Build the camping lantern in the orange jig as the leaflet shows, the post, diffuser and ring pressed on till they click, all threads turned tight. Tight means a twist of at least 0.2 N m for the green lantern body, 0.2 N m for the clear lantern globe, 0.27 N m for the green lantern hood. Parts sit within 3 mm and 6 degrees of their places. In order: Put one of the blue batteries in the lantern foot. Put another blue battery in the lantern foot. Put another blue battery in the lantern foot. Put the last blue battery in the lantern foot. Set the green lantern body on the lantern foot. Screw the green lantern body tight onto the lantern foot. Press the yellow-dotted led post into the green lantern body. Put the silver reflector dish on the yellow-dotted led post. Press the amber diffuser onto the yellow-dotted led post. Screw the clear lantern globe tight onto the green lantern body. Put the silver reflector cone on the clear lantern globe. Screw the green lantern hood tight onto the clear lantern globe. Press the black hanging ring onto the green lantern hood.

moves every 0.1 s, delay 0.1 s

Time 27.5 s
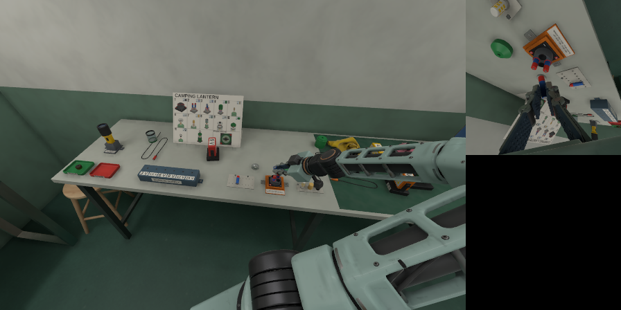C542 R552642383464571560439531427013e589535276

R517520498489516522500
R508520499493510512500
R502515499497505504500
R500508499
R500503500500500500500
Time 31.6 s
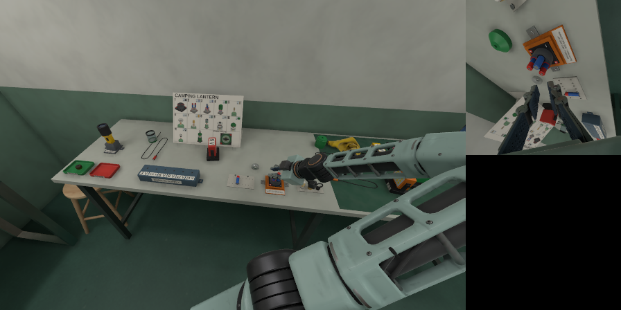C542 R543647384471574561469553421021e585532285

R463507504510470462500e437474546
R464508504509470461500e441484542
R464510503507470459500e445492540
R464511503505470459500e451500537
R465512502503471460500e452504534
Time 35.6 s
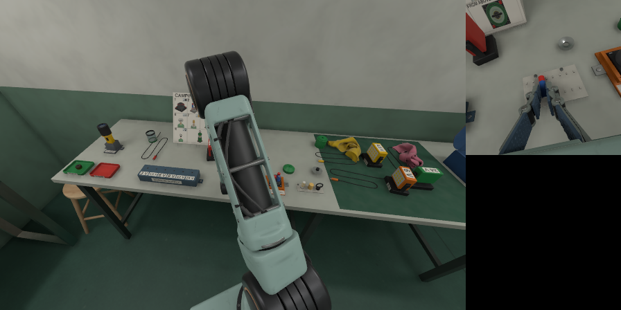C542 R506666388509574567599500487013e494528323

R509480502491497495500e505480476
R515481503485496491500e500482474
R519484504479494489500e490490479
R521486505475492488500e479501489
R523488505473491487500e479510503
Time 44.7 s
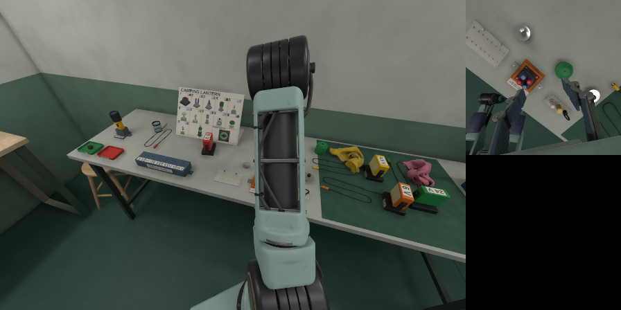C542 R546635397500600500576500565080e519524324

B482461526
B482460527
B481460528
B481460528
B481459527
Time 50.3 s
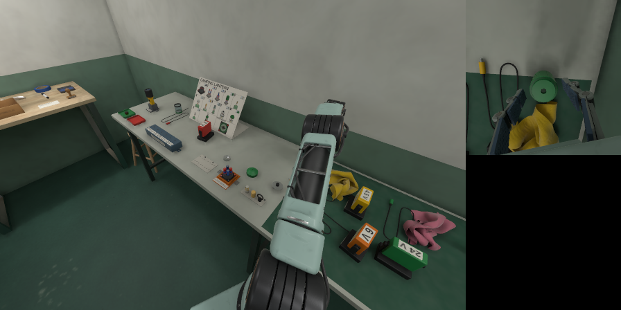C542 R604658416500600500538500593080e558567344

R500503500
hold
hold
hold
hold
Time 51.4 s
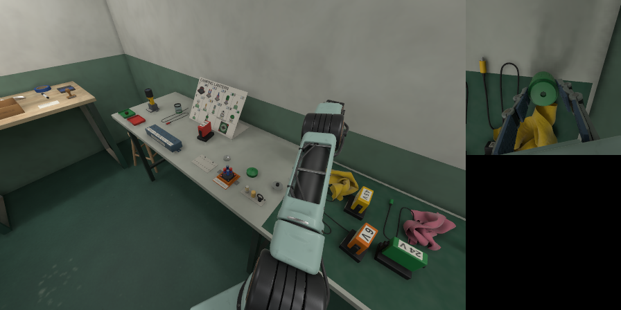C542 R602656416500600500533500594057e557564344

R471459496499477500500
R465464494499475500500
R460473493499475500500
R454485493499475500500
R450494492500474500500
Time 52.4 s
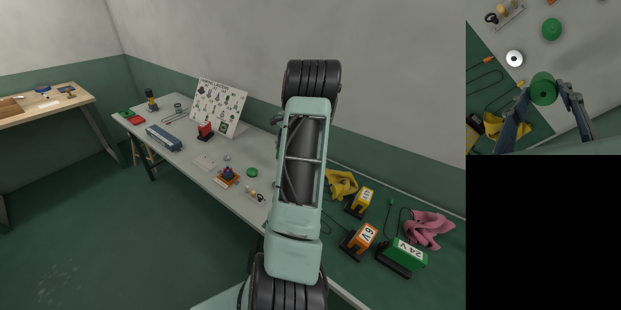C542 R557635409500600500445500583057e535531331

R447500491500475500500e480488491
R446499491499474500500
R447500492499475501500
R446500492500475501500
R446501492500475501500
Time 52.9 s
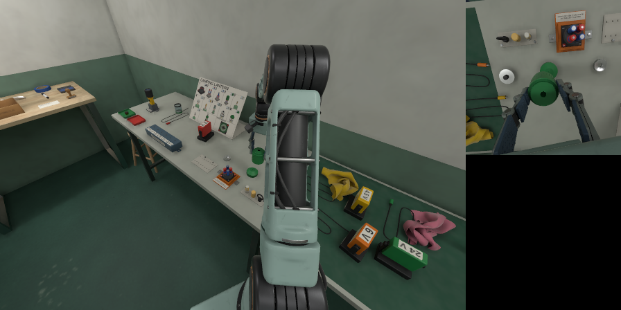C542 R528635404501600500412501548057e525525326

R447503492500475500500
R449506492500475500500
R456510492500478500500
R464513494500483501500
R479512497500490501500
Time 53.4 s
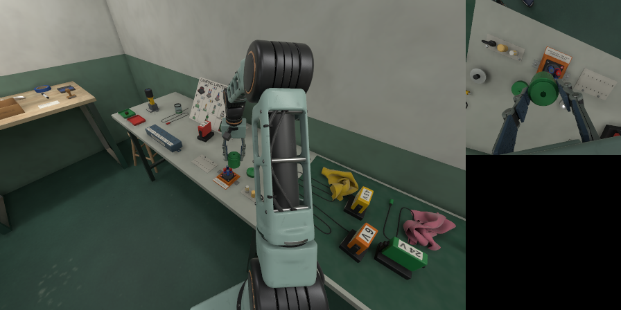C542 R500638400501600500400501503057e517525325

R490508498499495501500
R497504499
R500501500500500500500
hold
hold
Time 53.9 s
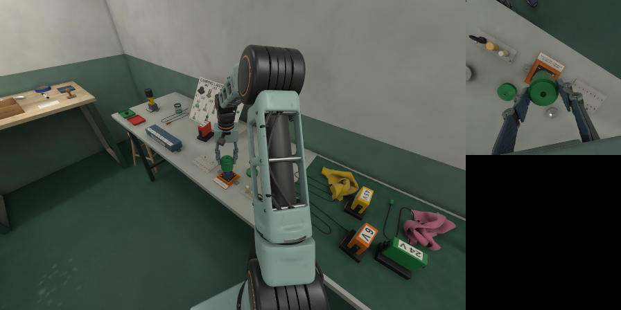C542 R494642399500600499400500493057e516526327

R502503501
R503506502e506504504
R502510502e509506507
R501513501e506506507
R499516500e502506506
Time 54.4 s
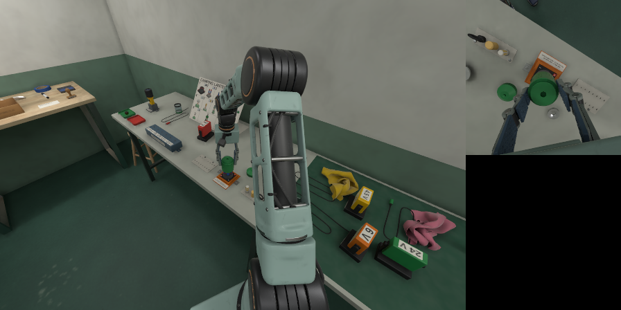C542 R495644399500600500400500493057e518528329

R500515500
R500510500
R500505499
R500503500
R500503500
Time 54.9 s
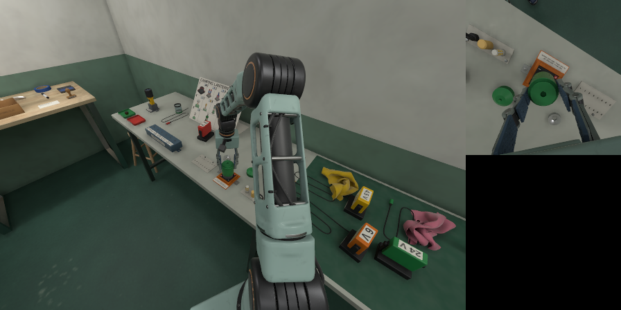C542 R495650399500600500400500493057e518530331

R500504500
R500505501
hold
hold
hold
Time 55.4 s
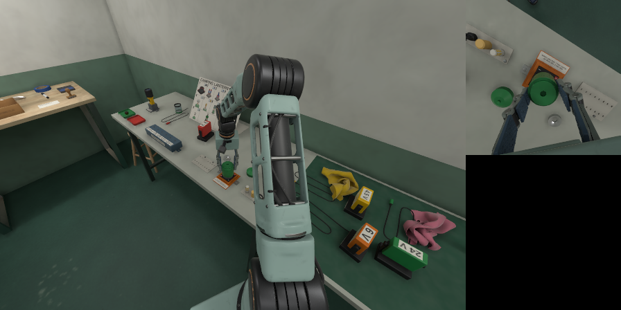C542 R495652399500600499400500493057e518531332

hold
R500504500
R500507500
R500508500
R500506499500502500500
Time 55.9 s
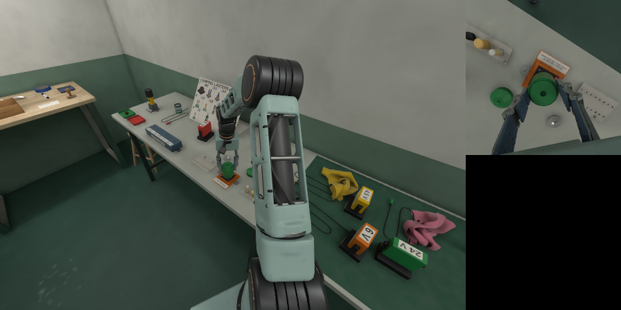C542 R495653399500600500400500493057e518532332

R500504499500512500500
R500504499500523500500
R500504499500534500500
R500504499500544500500
R500504499500549500500
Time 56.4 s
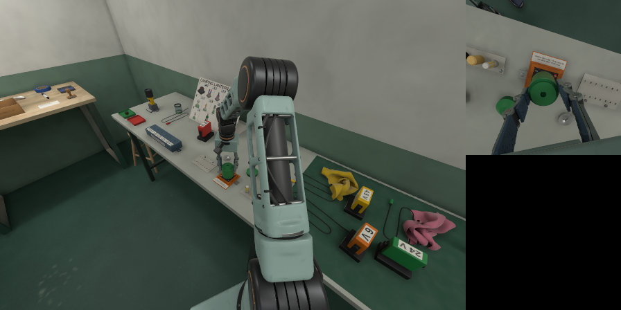C542 R495654400500600500403500525057e515532332

R500504499500553500500
R500504500500554501500
R500504500500554501500e480501497
R500504500500555501500
R499504500500556500500
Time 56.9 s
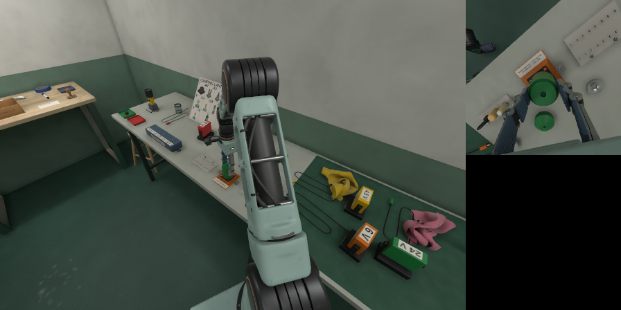C542 R495655399500600500465500594057e506532331

R499504500500555500500
R500504500500555500500
R500504500501556500500
R500504500501555500500
R500504500500554500500
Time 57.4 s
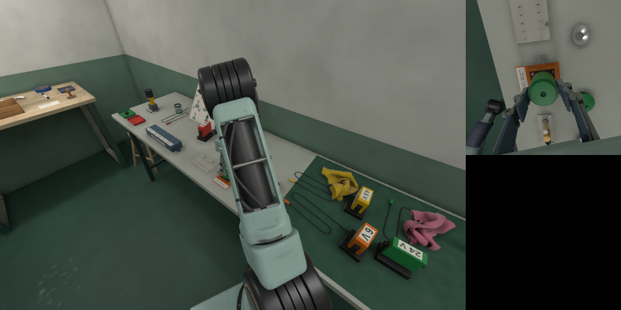C542 R495655399500600500563500578057e497533329

R500503500500555500500
R500503500500555500500e478508497
R500503500500555500500
R500503500500555500500
R500503500500555500500
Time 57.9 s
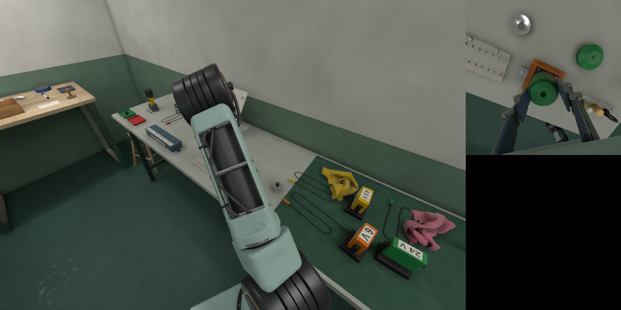C542 R495655399500600500599500487057e487536327

R500503500501555501500
R500503500501555501500
R500504500500555500500e481512497
R500504500500555500500e480514497
R501504500501554500500
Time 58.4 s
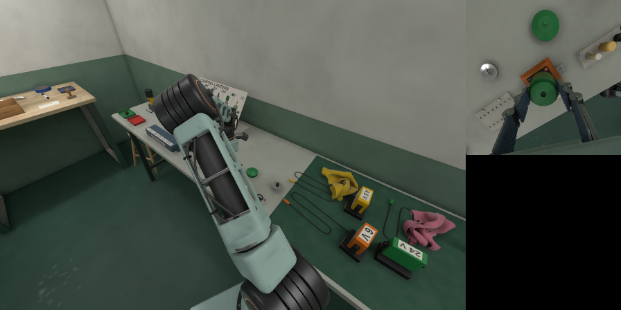C542 R495655399500600499540499408057e478541326

R501503499501554500500
R501503499501555500500
R500504499501555500500
R500504499500556500500e483516497
R500503499500555499500e482517497
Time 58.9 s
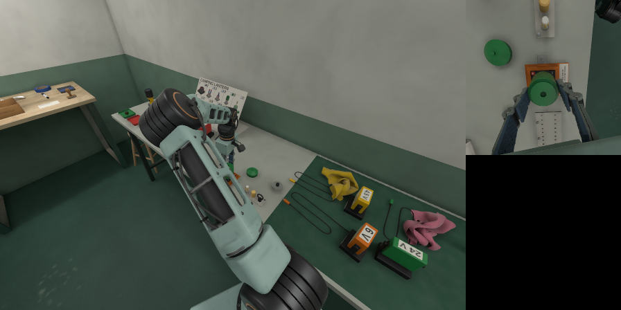C542 R495655400499600500443500418057e471546325

R500503499500554499500
R500503498500555500500
R500503498500555500500
R500503498500551500500e487517498
R500503498499532500500
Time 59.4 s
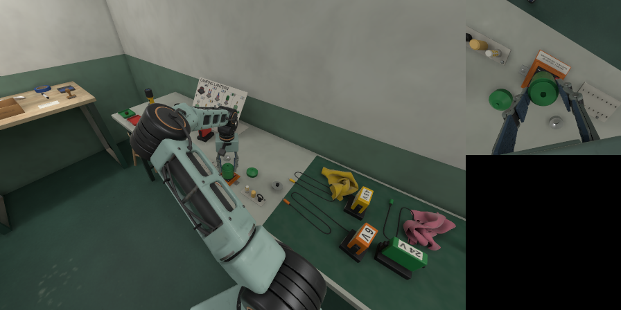C542 R495655400500600501400500506057e464553324

R499503499499512499500
hold
hold
R500503498499500500511
hold
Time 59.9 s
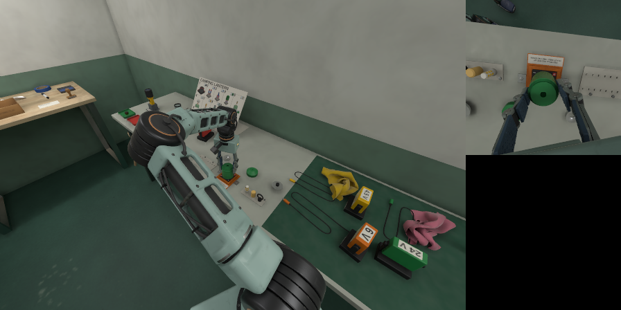C542 R495655400500600500406500534057e462556323

hold
hold
R500500500500498500500
R500500501500485500500
R500500500500469500500
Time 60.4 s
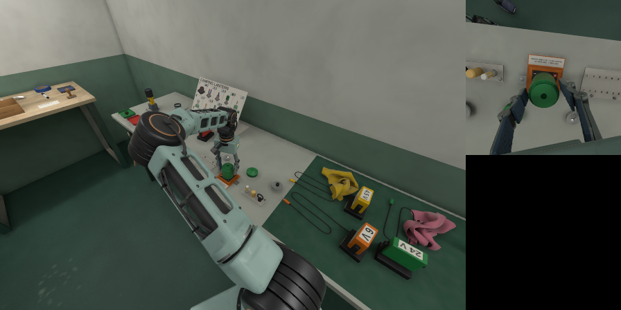C542 R495656399500600500406500533068e462556323

R500500500500457500500
R500500500500451500500
R500500501500448500500e509489501
R500500500500447499500
R499500500500447499500
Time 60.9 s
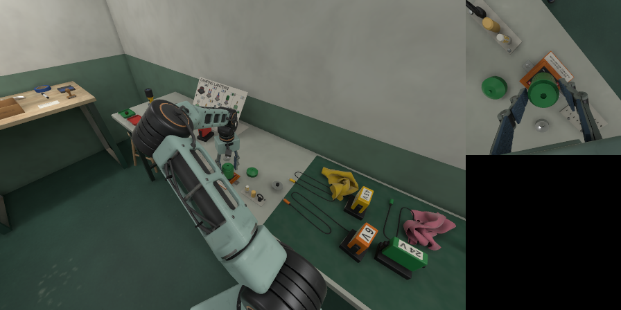C542 R495656399500600500410500456068e466551324

R500499500500447500500
R501499500499448500500
R500500500499447500500
R499500501500447500500e512491502
R500500500500447500500
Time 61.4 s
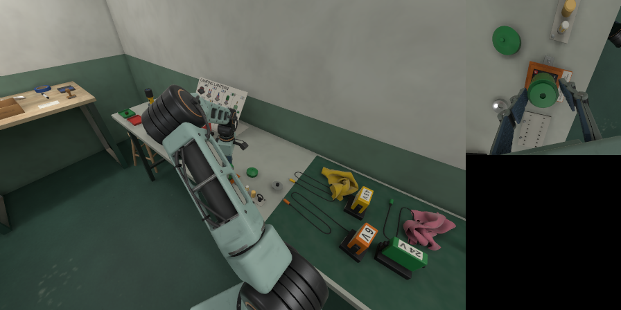C542 R495656399500600499489499401068e474544325

R501500500500448499500
R500500500500447500500
R500500500500447500500
R500500500500448499500
R500500500499447499500
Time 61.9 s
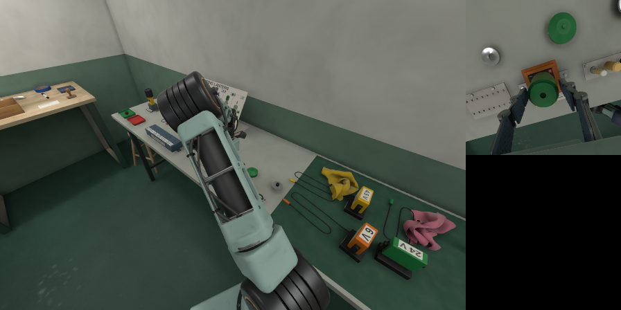C542 R495656399500600500578500437068e482538327

R500500500499447500500e515494504
R501500500500448500500
R500500500500447500500
R500500500500447500500
R500500500500447499500
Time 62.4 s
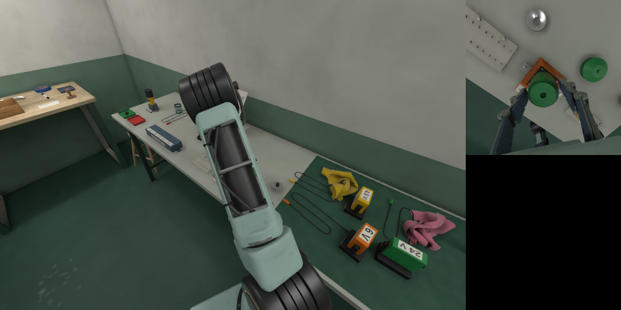C542 R495656399500600500595500532068e491535329

R500500500500448499500
R500500500499448500500
R500500500499447500500e515498503
R500500500500448500500
R499500500500447500500
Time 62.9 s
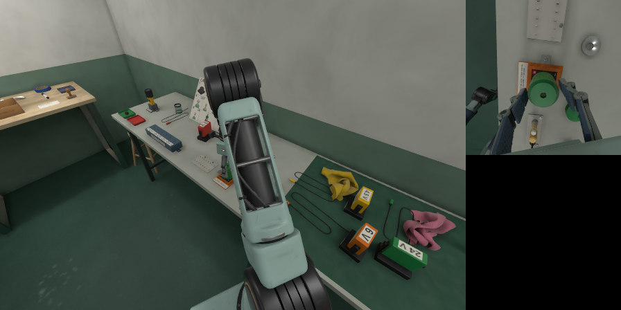C542 R495656399500600500524500597068e500533330

R501500500500447500500
R500500500500447500500
R500500500500447499500
R500500500500448499500
R500501500500447500500e514501503
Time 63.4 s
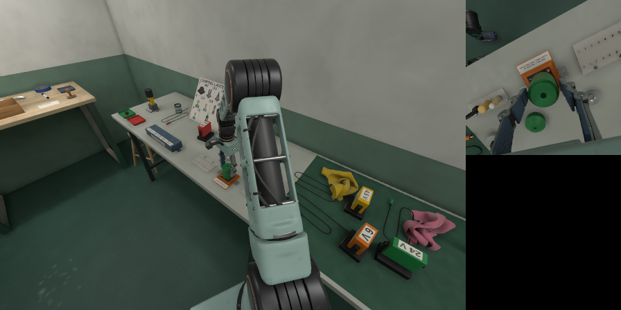C542 R495656399500600500431500573068e510532332

R500501500500447500500
R500500500500451500500
R500500500500469500500
R500500500500490500500
hold
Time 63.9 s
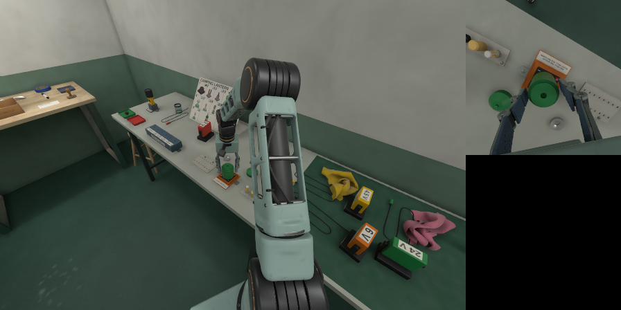C542 R495656399500600500400500494068e517533333

hold
R501500500500500500483
hold
hold
hold
